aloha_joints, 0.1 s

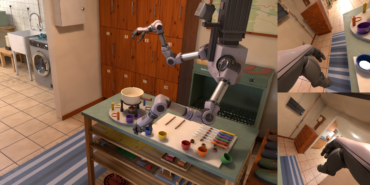R joints 60 26 100 28 -95 0, 644 -406 500, 46 -2 -89, 89 9 45, 30, tips 15 25 125, 22 69 125, 5 70 125, -11 40 66, -27 38 59. L joints 24 26 92 30 -83 2, 572 417 106, -8 -7 -99, -100 2 8, 64, tips 15 -7 124, 24 -86 126, 5 -87 125, -11 -40 66, -27 -37 59. Torso joints 731. Base. Camera 617 1672 931, 0 -91 -41, -100 -1 3
[0.412, 0.462, 1.602, 0.528, -1.447, 0.033, 0.67, 0.015, -0.007, 0.124, 0.024, -0.086, 0.126, 0.005, -0.087, 0.125, -0.011, -0.040, 0.066, -0.027, -0.037, 0.059, 1.048, 0.454, 1.745, 0.491, -1.654, -0.003, 0.31, 0.015, 0.025, 0.125, 0.022, 0.069, 0.125, 0.005, 0.070, 0.125, -0.011, 0.040, 0.066, -0.027, 0.038, 0.059, 0.731, 0.000, 0.000, 0.000]

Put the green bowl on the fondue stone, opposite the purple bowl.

[0.409, 0.460, 1.605, 0.527, -1.448, 0.034, 0.67, 0.015, -0.007, 0.124, 0.025, -0.086, 0.126, 0.005, -0.086, 0.125, -0.011, -0.040, 0.066, -0.027, -0.037, 0.059, 1.046, 0.456, 1.747, 0.493, -1.656, -0.002, 0.31, 0.015, 0.025, 0.125, 0.022, 0.069, 0.125, 0.005, 0.070, 0.125, -0.012, 0.041, 0.066, -0.027, 0.038, 0.059, 0.731, -0.003, -0.003, 0.003]
